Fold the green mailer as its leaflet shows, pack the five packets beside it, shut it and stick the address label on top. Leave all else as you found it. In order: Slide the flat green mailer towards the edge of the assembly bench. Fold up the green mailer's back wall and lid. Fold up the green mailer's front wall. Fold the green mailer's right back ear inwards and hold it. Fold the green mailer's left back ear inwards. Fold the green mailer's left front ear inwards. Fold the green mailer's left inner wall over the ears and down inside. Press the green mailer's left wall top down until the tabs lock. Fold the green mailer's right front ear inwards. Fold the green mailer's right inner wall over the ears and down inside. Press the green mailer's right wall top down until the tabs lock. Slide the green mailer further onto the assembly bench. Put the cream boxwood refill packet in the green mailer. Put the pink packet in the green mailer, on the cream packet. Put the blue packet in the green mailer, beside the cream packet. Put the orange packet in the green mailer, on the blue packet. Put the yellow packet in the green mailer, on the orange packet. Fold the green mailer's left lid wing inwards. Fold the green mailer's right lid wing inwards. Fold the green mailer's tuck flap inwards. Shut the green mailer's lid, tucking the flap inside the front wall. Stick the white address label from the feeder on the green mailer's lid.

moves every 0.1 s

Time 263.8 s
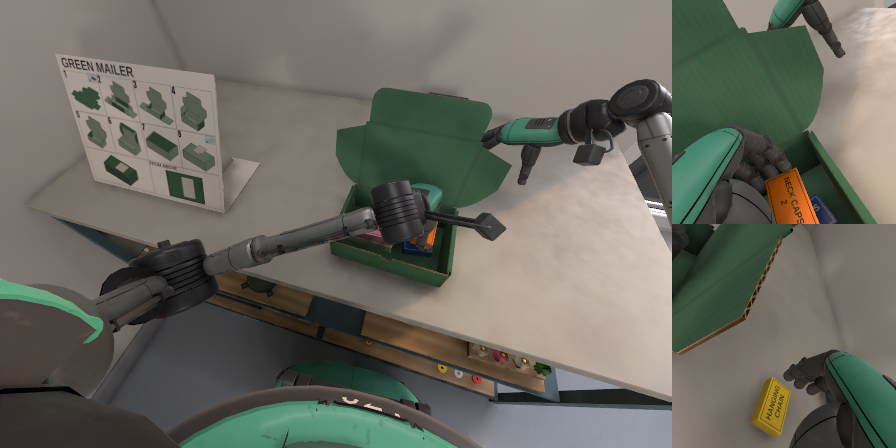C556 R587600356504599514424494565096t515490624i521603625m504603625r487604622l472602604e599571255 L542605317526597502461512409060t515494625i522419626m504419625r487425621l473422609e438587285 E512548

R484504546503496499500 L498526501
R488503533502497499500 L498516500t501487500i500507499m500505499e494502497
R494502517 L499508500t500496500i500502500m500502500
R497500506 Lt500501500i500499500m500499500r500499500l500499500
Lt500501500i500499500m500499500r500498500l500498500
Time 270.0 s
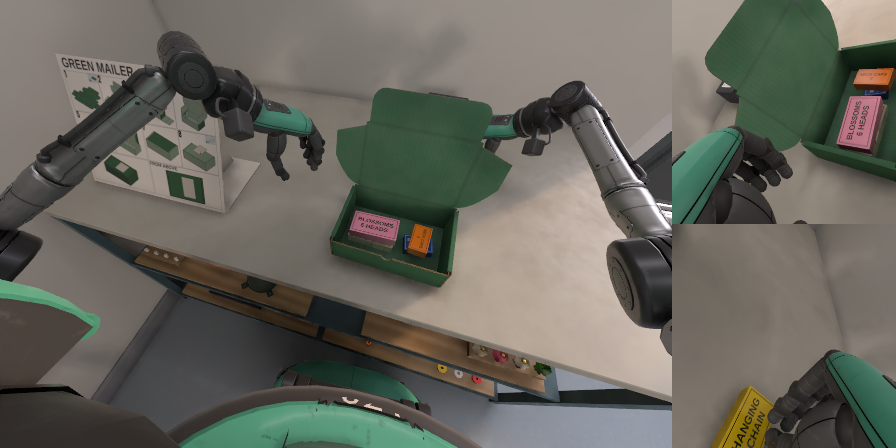C556 R582610373504599516421493561002t515534624i521551626m504551626r488552621l472590609e586563271 L481581336500600500413500450041t515482624i521425626m504425625r487424622l472422610e393560281 E512548

Rt500494500i500514500m500513500r499516502l501478501
Rt500488500i500519500m500515500r499517501l501489500
Rt500484500i500519500m500515500r500515499l501505498
Rt500482500i500519500m500516500r501515499l500514499
Rt500482500i500519499m500518500r501519499l500516499
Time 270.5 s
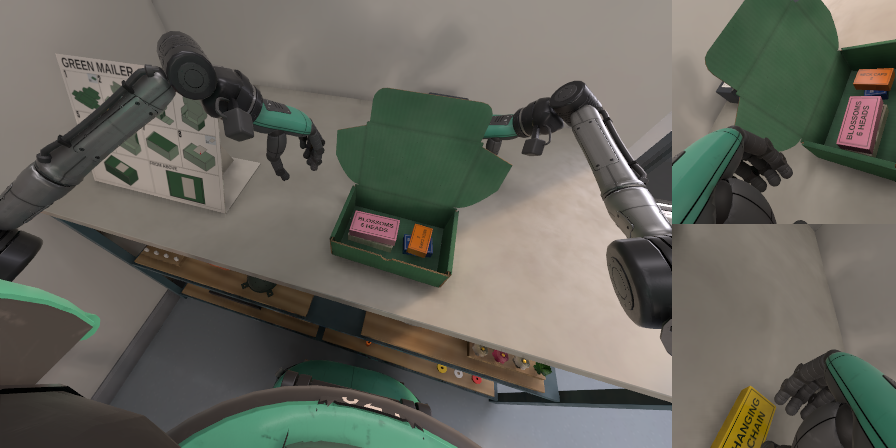C556 R582610373504599516421493561040t515519625i521575626m504572625r487574622l473579610e586563271 L481581336500600500413500450041t515482624i521425626m504425625r487424622l472422610e393560281 E512548

Rt500481500i500519499m500520500r500520500l500514498
Rt500482500i500518500m500521500r500518500l500512497
Rr500512500l500509496
Ri500505500
Rt500497500i500502500m500504500r500504500l499506497
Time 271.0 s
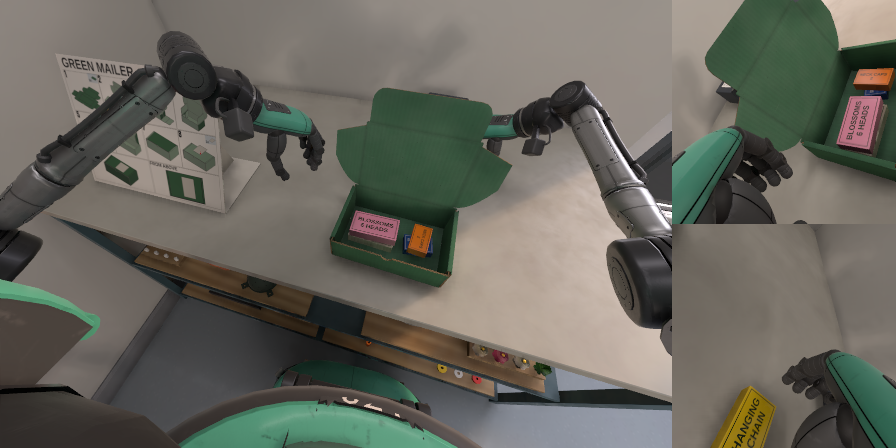C556 R582610373504599516421493561088t515495625i521599626m504598626r487598622l473596607e586563271 L481581336500600500413500450041t515482624i521425626m504425625r487424622l472422610e393560281 E512548

hold
R500501500
R500507500
R500513500
R499517500
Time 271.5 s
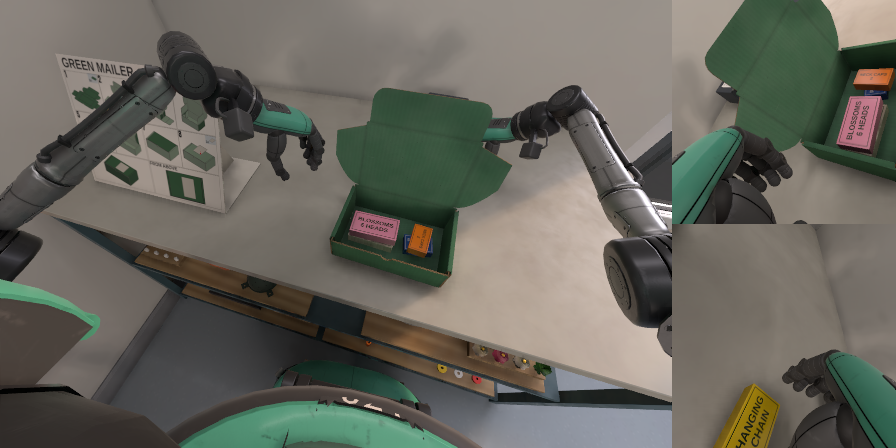C556 R582612373504599516421493561091t515494625i521600626m504600626r487601622l473597606e585563272 L481581336500600501413500450041t515482624i521425626m504425625r487424622l472422610e393560281 E512548

R499516500t500501500i500499500m500499500r500499500l500503499
R500514499t500503501
R501511499t500501500
Rt500504501i500498501
Rt500510502i500495501m500498500
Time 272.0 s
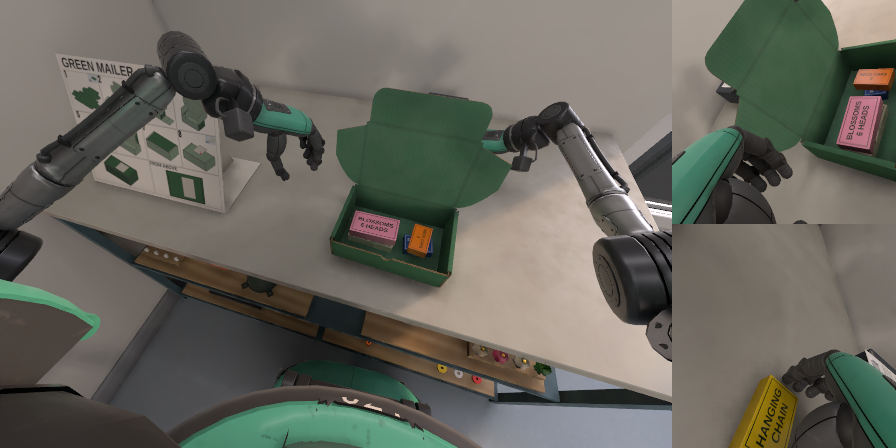C556 R582619373504599516421493562088t515496625i521599626m504599626r487600622l472599605e583564273 L481581336500600500413500450041t515482624i521425626m504425625r487424622l472422610e393560281 E512548

Rt500499499i500499499m500499499r500499500
Rt500498499i500499499m500496500r500496500l500498501
Rt500491498i500500499m500496500
Ri500496500m500495500r500496500l500498501
Rm500495500r500496500l500498501
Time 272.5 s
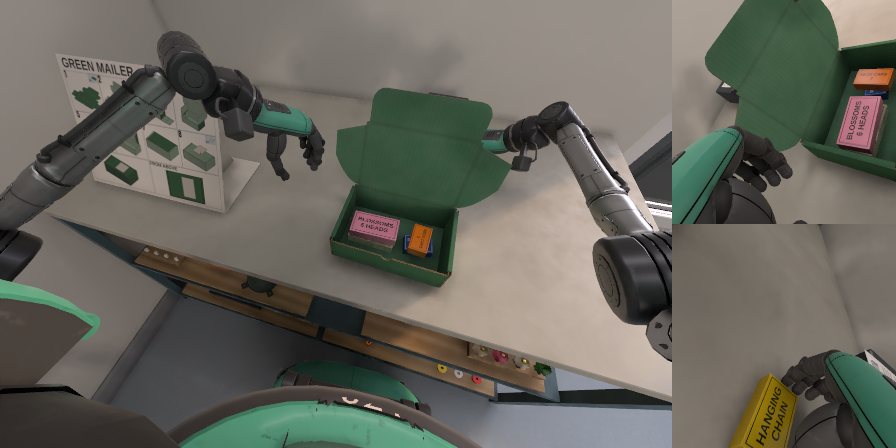C556 R582619373504599516421493561086t515493625i521595626m504594625r487596622l472598606e583564273 L481581336500600500413500450041t515482624i521425626m504425625r487424622l472422610e393560281 E512548

Ri500496500m500495500r500496500l500497501
Ri500496500m500495500r500496500l500497501
Ri500496500m500495500r500496500l500497501
Ri500496500m500495500r500496500l500496502
Ri500496500m500495500r500496500l500491502
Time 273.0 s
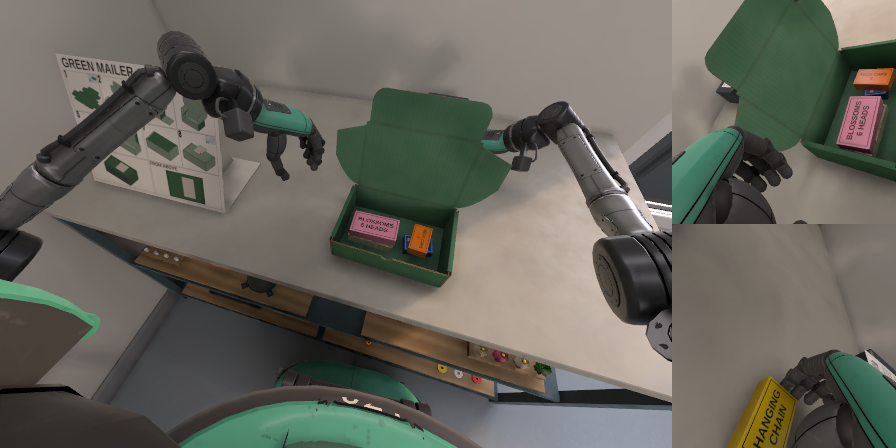C556 R582619373504599516421493561081t515492624i521589626m504587625r488590622l472593608e583564273 L481581336500600500413500450041t515482624i521425626m504425625r487424622l472422610e393560281 E512548

Ri500496500m500495500r500496500l500490502
Ri500496500m500495500r500496500l500494500
Ri500496500m500495500r500495500l500496500
Ri500496500m500498500r500495500l500496500
Ri500496500m500501500r500495500l500495500
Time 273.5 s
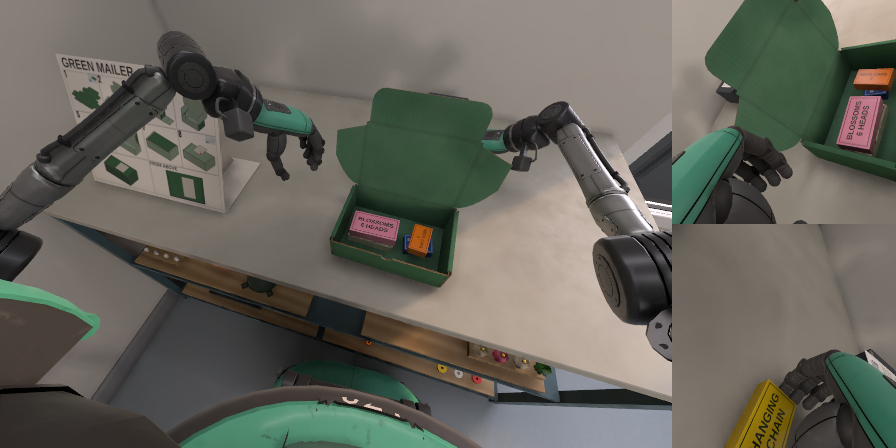C556 R582619373504599516421493561076t515492624i521583626m504581626r488583622l472582609e583564273 L481581336500600500413500450041t515482624i521425626m504425625r487424622l472422610e393560281 E512548

R500497500i500495500r500495500l500495500
R500492500t500503501i500499500m500498500r500495500l500498500
R500483500t500510502i500497499m500496499
R500474500t500518503i500494499m500494499
R500476500t500519503i500491499
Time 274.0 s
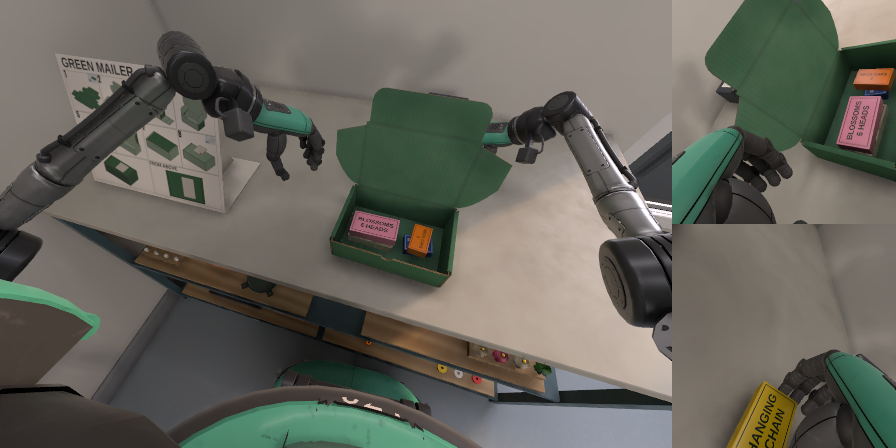C556 R582613373504599516421493561072t515495625i521582625m504581625r488577622l472578609e585563272 L481581336500600500413500450041t515482624i521425626m504425625r487424622l472422610e393560281 E512548

R500487500i500490499m500493499r500499500
Rt500515502
hold
hold
R502491496
R506477491
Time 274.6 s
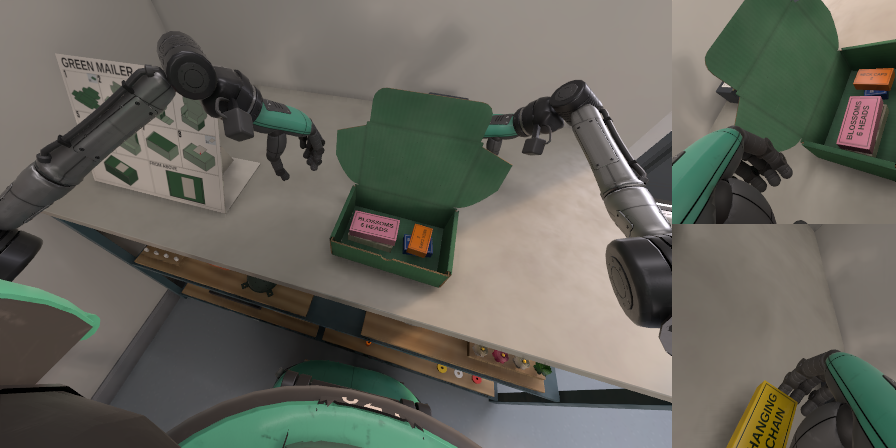C556 R582608373504599516421493561071t515496625i521582625m504582626r488576622l472578609e586563271 L481581335500600500413500450041t515482624i521425626m504425625r487424622l472422610e393560281 E512548

R514467480500502500500
R520464467500505500500
R525472455500509500500e538516454
R527481447500511500500
R526488442499512501500
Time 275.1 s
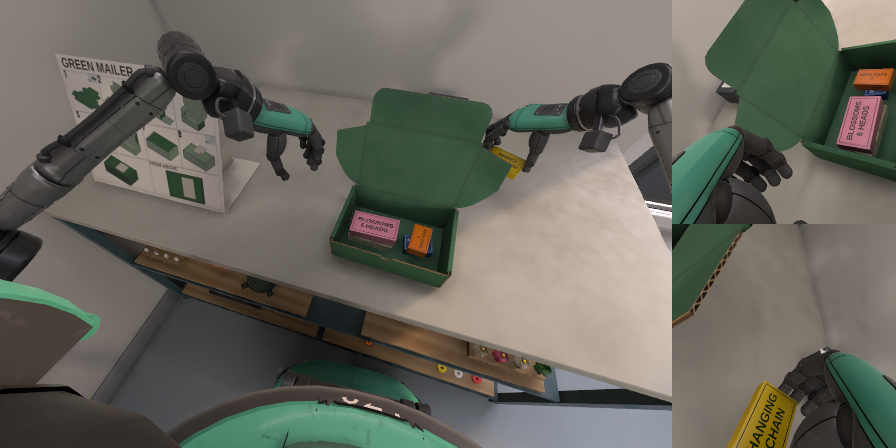C556 R591594358506598517427493568071t515496625i521582625m504582626r488576622l472578609e602570252 L481581336500600500413500450041t515482624i521425626m504425625r487424622l472422610e393560281 E512548

R523491441499513501500
R514492440499515501500
R502493438499517500500
R487494439499519500500
R474495443499519500500e506496444
